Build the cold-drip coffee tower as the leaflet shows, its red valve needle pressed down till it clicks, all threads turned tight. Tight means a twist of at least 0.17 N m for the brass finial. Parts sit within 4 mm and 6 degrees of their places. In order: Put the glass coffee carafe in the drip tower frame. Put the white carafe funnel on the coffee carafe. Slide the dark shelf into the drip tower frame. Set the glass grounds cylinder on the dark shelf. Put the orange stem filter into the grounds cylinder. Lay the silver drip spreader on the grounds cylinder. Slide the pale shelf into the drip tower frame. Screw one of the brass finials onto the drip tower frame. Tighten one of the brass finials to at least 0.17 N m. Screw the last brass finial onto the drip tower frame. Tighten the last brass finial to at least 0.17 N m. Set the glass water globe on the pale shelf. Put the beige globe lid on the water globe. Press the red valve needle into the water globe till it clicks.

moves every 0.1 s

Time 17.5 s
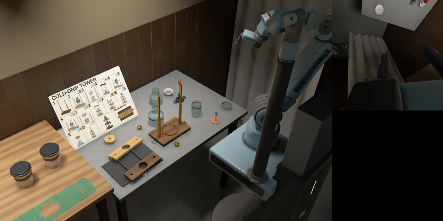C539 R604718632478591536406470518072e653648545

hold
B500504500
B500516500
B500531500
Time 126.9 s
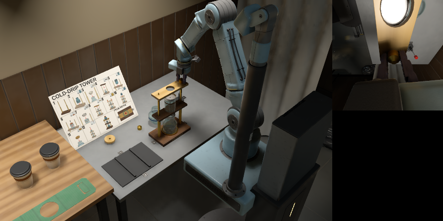C539 R520747606499600500425499566024e550637559

R495500496499554500500
R495500497499552500500
R494500497499553499500
R494500498499552499500e480503490
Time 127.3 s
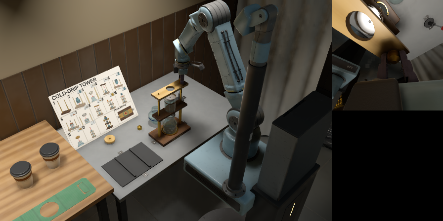C539 R518747605499600500495500600024e543637555

R494500499499553500500e479504490
R494500500499552500500
R495500501499552500500
R495500502499552500500
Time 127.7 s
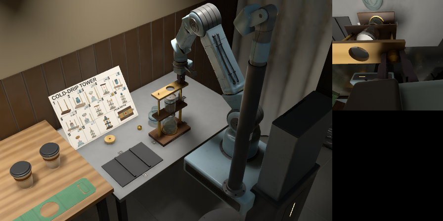C539 R516747606499600500567500574024e535639551

R496500503499553500500
R497500503499554500500
R498500503499554500500
R499500503499553500500e477512492
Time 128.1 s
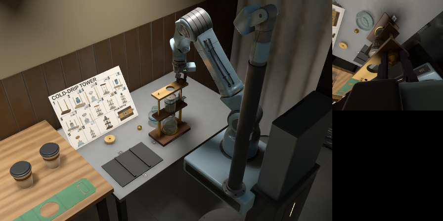C539 R515748608499600500600501503024e527643548

R499500503499547500500
R499500501499534500500
R499500500499523500500
R499500500499518501500
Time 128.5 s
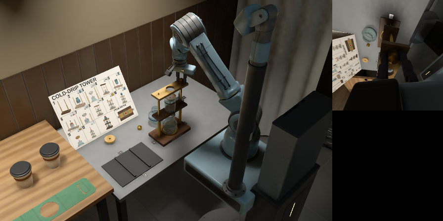C539 R516748610500600500590500456024e520646545

R499500500499517501500
R499500500500517500500
R500500500500523500500
R501500501499537500500
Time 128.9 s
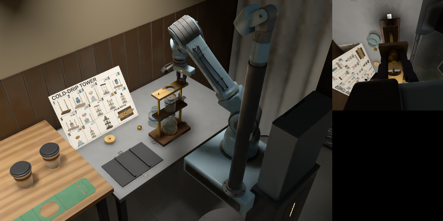C539 R516748610500600500571500429024e517648544

R502500501499543501500e480514493
R501500500500533501500
R500500499500522500500
R500500499500519500500
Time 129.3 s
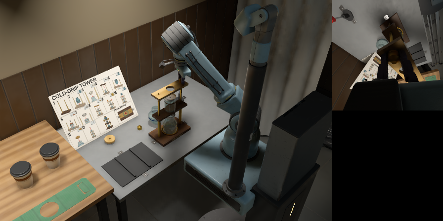C539 R517748611500600500535500406024e510653542

R500500499499518501500
R500500499499518501500
R500500499500523500500
R502500498499536500500
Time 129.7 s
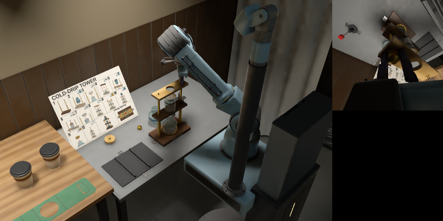C539 R519748611500600500498500400024e506657541

R503500497499548500500
R503500497499552501500
R502500496500548501500
R500500496500534500500
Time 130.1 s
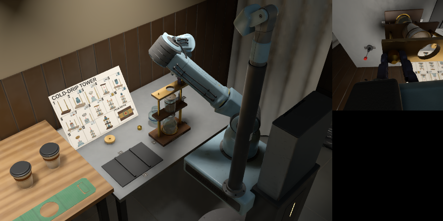C539 R521748610500600500433500426024e498665539

R499500497500523500500e488515496
R499500497500518500500
R499500497500518500500
R499500497500518501500
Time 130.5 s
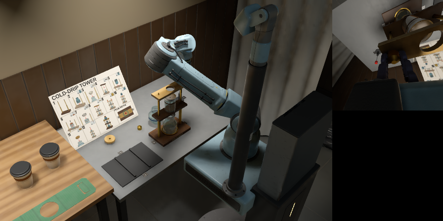C539 R521748610500600500415500448024e494671537

R499500497499523501500
R499500495499536500500
R499501494499548500500
R498501493500552500500
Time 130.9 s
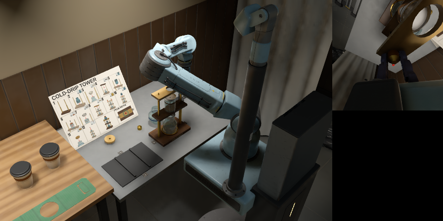C539 R521748608500600500400500494024e489679536

R497501493500553500500
R496501494500553500500
R496501495499545500500
R497501497500524500500
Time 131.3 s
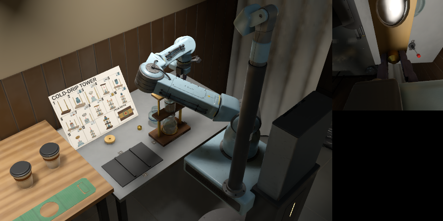C539 R521748606499600500422500563024e483692535

hold
hold
R500500500500500500500
hold
hold
hold
R500500500500500500500
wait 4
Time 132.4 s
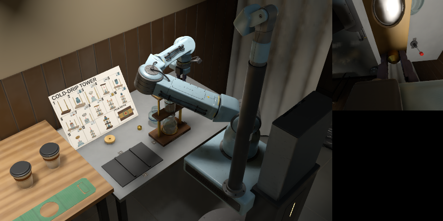C539 R521748606500600500428500569024e482693534

R500500500500500500511
hold
hold
hold
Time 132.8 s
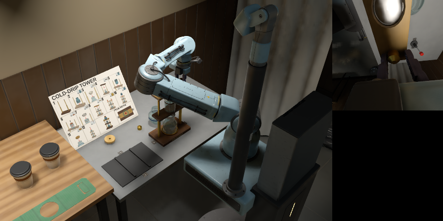C539 R521748606500600500428500569035e482693534

R500500499500498500500
R502500498500494501500
R503500499500482501500
R503500503500464500500
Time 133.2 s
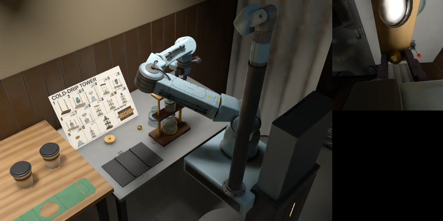C539 R521748605499600500419499559035e483690534

R503500506500451500500
R502500507500446500500
R501500508500446500500
R498500508500445500500
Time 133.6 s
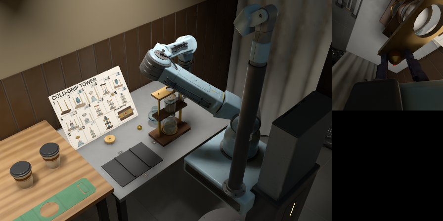C539 R522748608499600500401499485035e490677537

R497499507500446500500
R496499506501447500500
R495499505501447501500
R494500504500446500500
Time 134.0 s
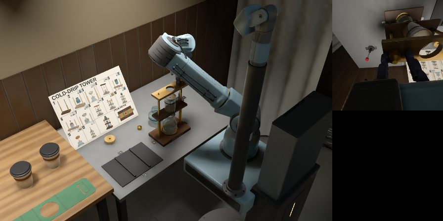C539 R520748611499600500443500418035e499664540

R493500503500446500500
R492500502500446500500e520480507
R493499500500447500500e520482506
R493499498500447500500e521482505
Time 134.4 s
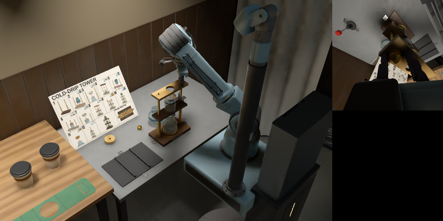C539 R517748612499600500522500402035e509655543

R493500497500447500500
R494500495500446500500
R495500494500446500500
R497499493501446500500
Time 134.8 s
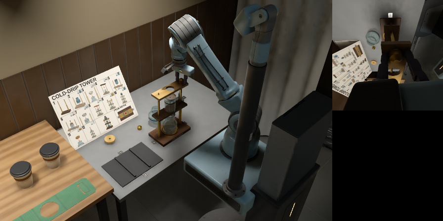C539 R515748610499600500580500441035e519647546

R498500493501447500500
R499500492500447500500
R501500492500446500500e519490505
R503500493500447500500
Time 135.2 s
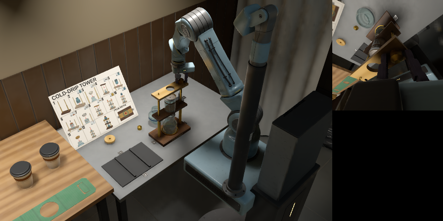C539 R514748607499600500596501529035e528642548

R503500494500447500500
R505500495500447500500
R507500495500446500500
R507500496501446501500
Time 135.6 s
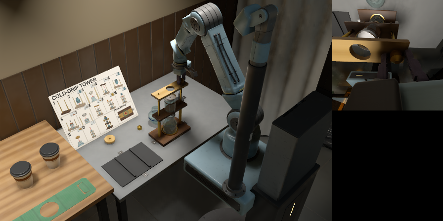C539 R516748604500600500545500589035e537639552

R507500498500446501500
R508499500500447500500
R508500502501447500500e515498507
R507500503501447500500
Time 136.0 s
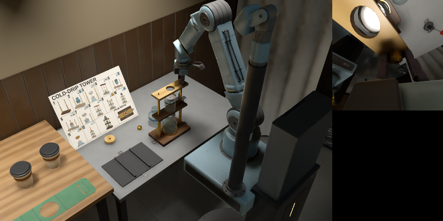C539 R519748604499600500466500594035e545637555

R505500504500454500500
R502500505500473500500
R499500503500488500500
R498500501
